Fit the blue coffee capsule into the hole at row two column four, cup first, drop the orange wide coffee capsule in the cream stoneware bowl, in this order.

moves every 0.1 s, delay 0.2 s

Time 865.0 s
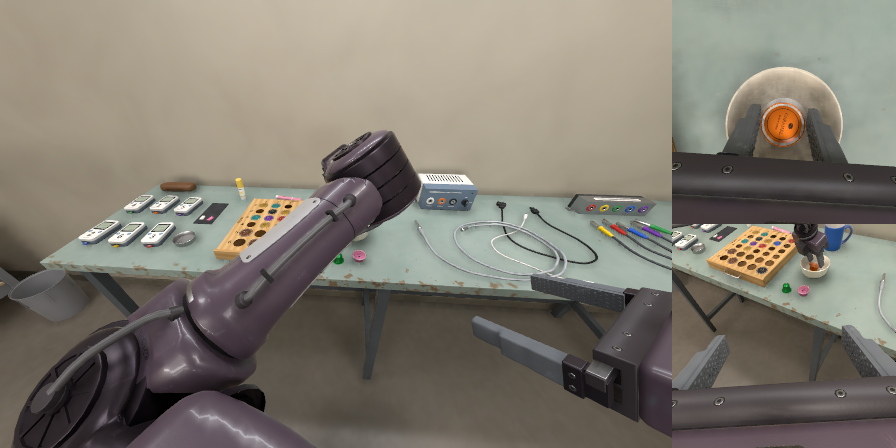C537 R551559288457550575587501549110e622566190 L519622407515593534592500461044e511532312

L499498498
L499492497
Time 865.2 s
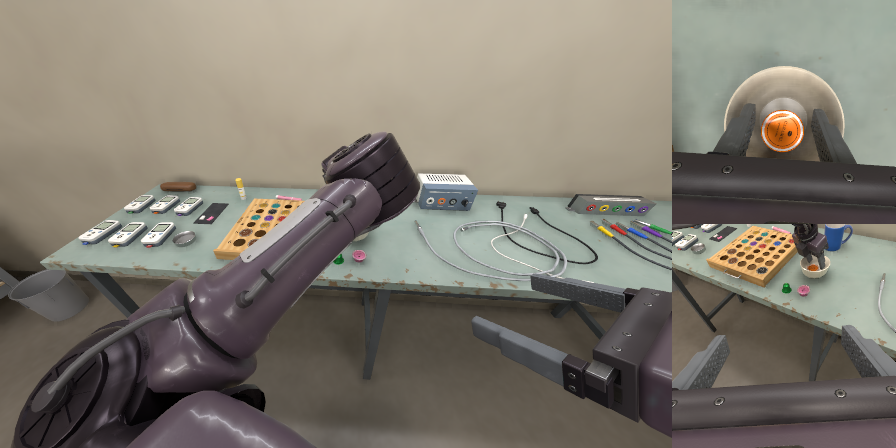C537 R551559288457550575587501549110e622566190 L519622407515593534592500461055e512532312

L498486496
L497479494
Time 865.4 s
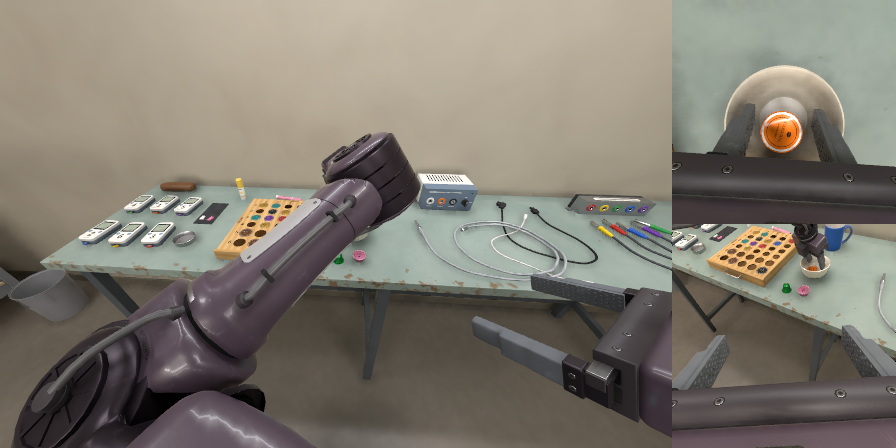C537 R551559288457550575587501549110e622566190 L519621406515593534592500461055e512531311

L496477492
L497485494e495488497
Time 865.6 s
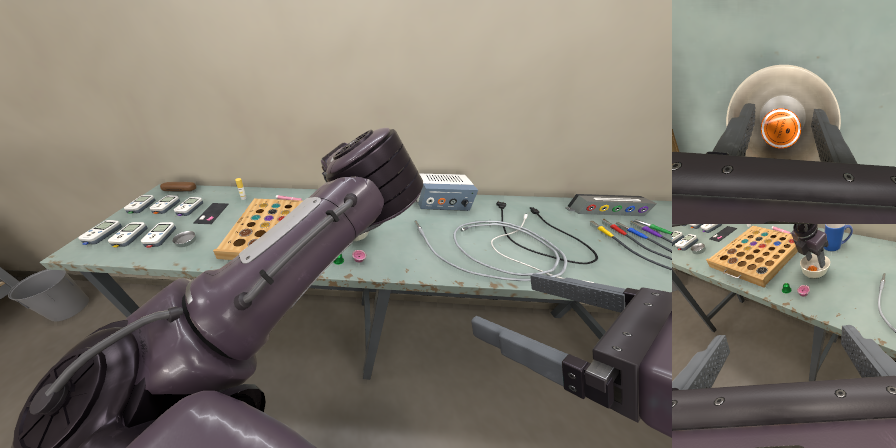C537 R551559288457550575587501549110e622566190 L519619406515593534592500461055e512530310

L498495498e489486503
Le486485505
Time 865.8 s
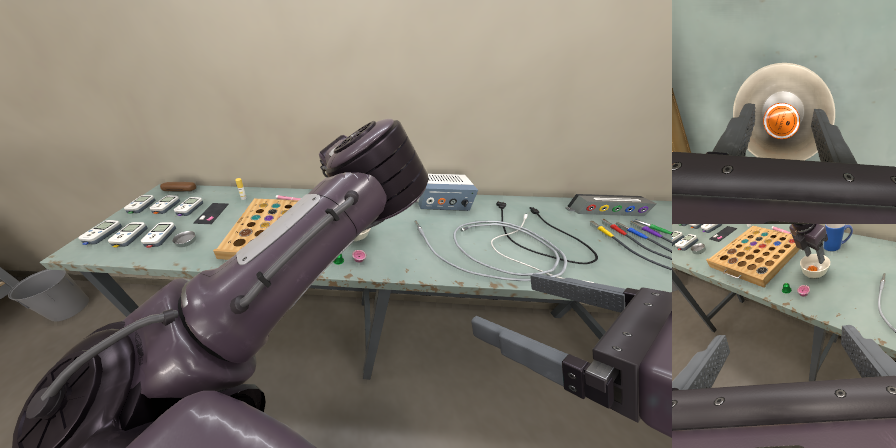C537 R551559288457550575587501549110e622566190 L518613404515593534592500461055e511525308

Le485485505
Le484486505
